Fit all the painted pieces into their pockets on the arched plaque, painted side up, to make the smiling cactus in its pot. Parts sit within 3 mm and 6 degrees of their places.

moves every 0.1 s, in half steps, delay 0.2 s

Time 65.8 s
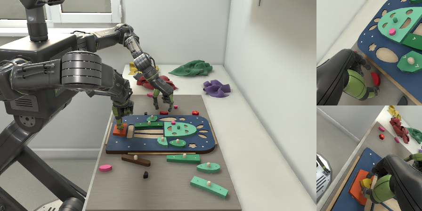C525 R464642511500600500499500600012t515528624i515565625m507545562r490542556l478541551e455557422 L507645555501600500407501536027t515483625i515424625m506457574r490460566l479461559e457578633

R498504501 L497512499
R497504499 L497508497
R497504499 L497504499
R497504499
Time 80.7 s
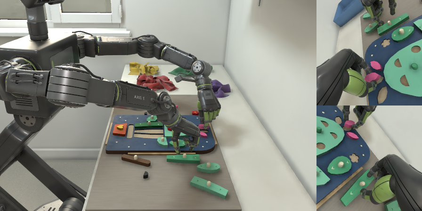C525 R525642466500600500593500537018t515524625i515570625m506543574r490540566l478539559e449562411 L548642514502600501475500597008t515469624i515437625m506455563r490457556l478458551e488582585

R496504501t500506500i500495500 L498502501
R497510503 L499508503
R497516503i500495500 L499512503
R498518501t500503499i500496499r500500499 L498512501
R498514501t501507498i501492498m500500497r500500497l501500498 L497510499
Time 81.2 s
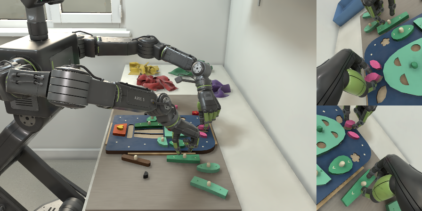C525 R525644467500600500593500537010t515529625i515566626m506543574r490540566l478539559e450564411 L548644514502600501476500597008t515469624i515437625m506455563r490457556l478458551e488583584

R498510501t500501500i500498500m500500499r500500499l501500500 L498506501
Rt500504499i500496499m500500499r500500499l500500499 L498504501
R497500499t499497501i499503501m500500502r500500502l500500501 L498502501
hold
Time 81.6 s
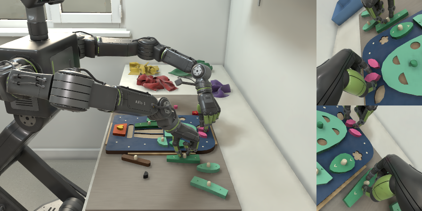C525 R525647467500600500593500537004t516533624i516561625m506543573r490540565l479539559e450565412 L548646514502600501476499597008t515469624i515437625m506455563r490457556l478458551e488584584

L496500501
Rt500498500
Ri500502500 L498500501
hold
Rt500505500i500497500 Lt500494499i501506499
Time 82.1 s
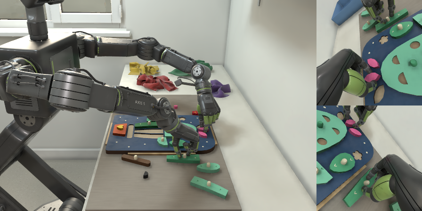C525 R525647466500600500593500537008t515530624i515563625m506543574r490540566l479539559e450565411 L548647514502600501475500597008t515469624i515437625m506455563r490457556l478458551e488584584

Rt500504500 Lt500498500i500502500
R499500503t500504500 L498502501t500501500i500499500
Rt500504500i501496500 Lt500503500i500496500
R498500501i501496500 L498500501t500504500i500494500
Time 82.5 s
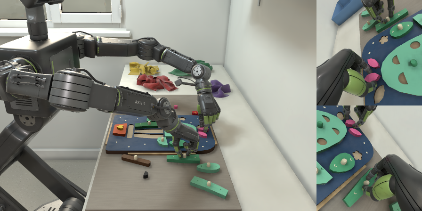C525 R525647467500600500593500537003t515534624i516561625m506543574r490540566l479539559e450565412 L548647514502600501476500597009t515471624i515437625m507455562r490457556l478458551e488584584

Rt500499500i501496500 L498492501t500504500
Rt500502499i500498499 L497482503
R497492499t500507498i500495498m500500499r500500499l500500499 L491464516499490498500m500501503r500501502l500501501
R496482500t501512497i501491497m500500497r500500497l500500497 L482452537499478498500t501501500i500499500m500501506r501504504l501502505
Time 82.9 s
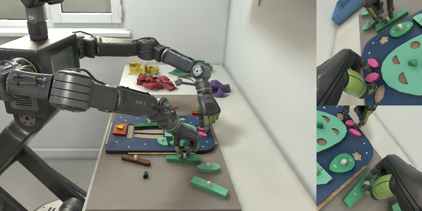C525 R525647467500600500593500537002t515534625i516558626m506543574r490540566l479539559e450565412 L548646514501600501476499597015t515474624i515432625m506455563r490457556l478458551e488584584

R495462504t501512496i501490496l501500497e500494500 L468464574502458499500m500500507r500501505l500501503e472444590
R490450512t501507498i501493498m500500497r500500497e494472502 L458484603502440499500t500501500i500499500m500500506r500501503l501501505e455438607
R473450536t501504499i501496499m500500497r500500497l501501498 L449496615500432500500m500500505r500499504l501501504
R457462561m500500497r500500497l500500498 L447500614498432501500m500501503
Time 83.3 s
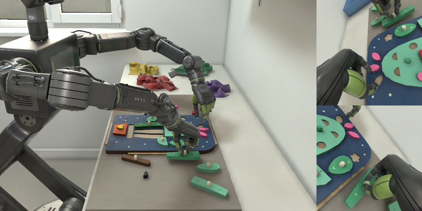C525 R525642467500600500593500537000t515536624i516558625m506544572r490540563l479539557e449564411 L544639526503600502454499589017t515475624i515431625m507456569r490459560l478460555e485576597

R444478579m500500497r500501498l500501498 L448498613498432501500t500501500m500500502r500499503
R437492588500498500500t501506498i501494498m500500497r500501498 L450498613499430503500m500500502r500500502l500500501
R434498593t500505498i500495498 L452500610501430502500
R434500593t501506498i501494498r499501499l500500499e529490549 L453506607502434499500r500501501
